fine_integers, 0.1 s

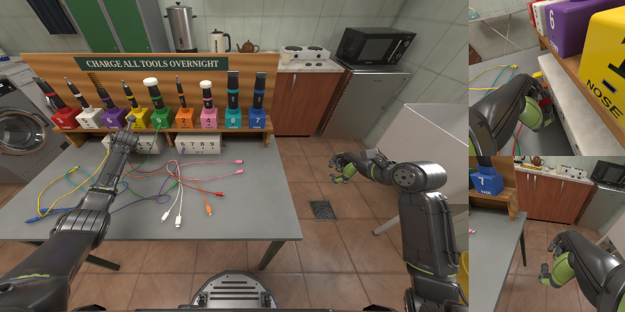R 446 -338 114, 17 42 -89, 96 -28 5, 17, tips 17 25 107, 17 69 107, 6 44 74, -10 40 66, -21 39 60. L 636 494 34, 47 2 -88, -1 -100 -4, 6, tips 18 -32 107, 18 -61 109, 6 -46 62, -10 -44 56, -22 -42 50. Base. Head 0 46. Camera 100 0 556, 70 0 -72, 0 -100 0
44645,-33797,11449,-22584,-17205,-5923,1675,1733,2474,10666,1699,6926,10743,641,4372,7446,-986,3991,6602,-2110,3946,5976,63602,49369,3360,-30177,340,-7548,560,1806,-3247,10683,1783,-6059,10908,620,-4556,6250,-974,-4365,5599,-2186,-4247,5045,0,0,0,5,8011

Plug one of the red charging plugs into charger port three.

44619,-33810,11450,-22577,-17193,-5908,1730,1744,2480,10665,1685,6928,10737,640,4384,7390,-994,3988,6555,-2159,3955,5902,64452,49318,3432,-30178,656,-7707,0,2152,-5806,8880,2394,-3497,8975,622,-4554,6258,-982,-4367,5607,-2185,-4266,5035,-4,0,5,-17,7997
